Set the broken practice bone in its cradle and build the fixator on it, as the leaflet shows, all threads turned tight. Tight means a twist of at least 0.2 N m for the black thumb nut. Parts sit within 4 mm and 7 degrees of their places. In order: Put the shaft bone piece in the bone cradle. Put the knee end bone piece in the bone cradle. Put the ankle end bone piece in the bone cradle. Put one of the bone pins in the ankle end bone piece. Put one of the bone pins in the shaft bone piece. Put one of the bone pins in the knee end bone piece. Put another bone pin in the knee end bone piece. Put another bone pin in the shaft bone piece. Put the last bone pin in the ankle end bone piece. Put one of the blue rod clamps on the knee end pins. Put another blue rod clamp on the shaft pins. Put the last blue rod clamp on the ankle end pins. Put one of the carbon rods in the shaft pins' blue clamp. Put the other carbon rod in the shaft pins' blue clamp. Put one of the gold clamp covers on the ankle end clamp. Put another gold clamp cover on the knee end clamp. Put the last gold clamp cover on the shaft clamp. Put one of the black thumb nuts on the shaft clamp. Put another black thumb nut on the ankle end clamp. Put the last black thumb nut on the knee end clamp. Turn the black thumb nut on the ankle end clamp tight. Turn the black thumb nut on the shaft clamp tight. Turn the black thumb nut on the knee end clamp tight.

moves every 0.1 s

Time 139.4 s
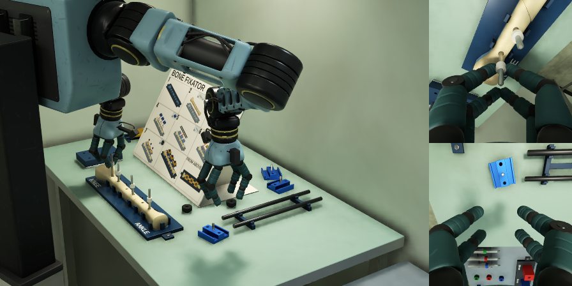C522 R508670583500600500585500552043t519471631i519530632m481529631r481471631e525583516 L427685666483598509453500412007t518512630i519489631m481495628r481506628e382588694

L500508500
L500507500499500501500
L500505500499500501500
hold
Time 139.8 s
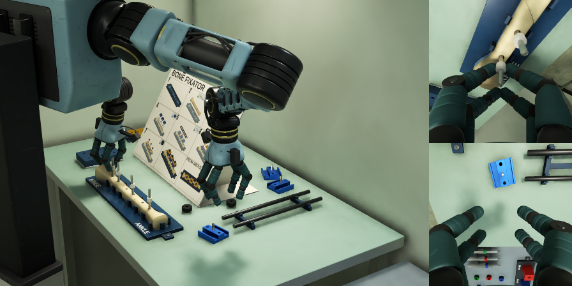C522 R508670583500600500585500552043t519471631i519530632m481529631r481471631e525583516 L427688666481598508453498412007t518512630i519489631m481495628r481506628e384590693

hold
L499500500
hold
hold
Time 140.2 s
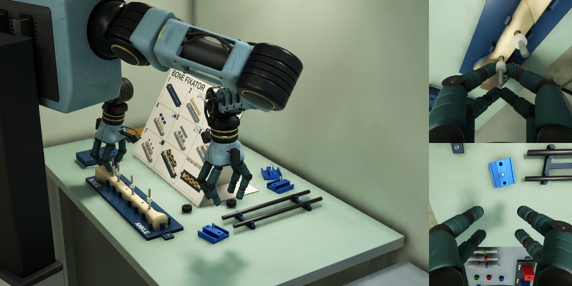C522 R508670583500600500585500552043t519471631i519530632m481529631r481471631e525583516 L427688666481598508453498412007t518512630i519489631m481495628r481506628e384590693

Lt500494498i500510496m500506497r500494497
Lt500501500i500499500m500501500r500501500
Lt500502500i500498500m500498500r500502500
Lt500504500i500496500m500496500r500504500
Lt500507500i500493500m500491501r500508501
Lt500507500i500493500m500490502r500509502
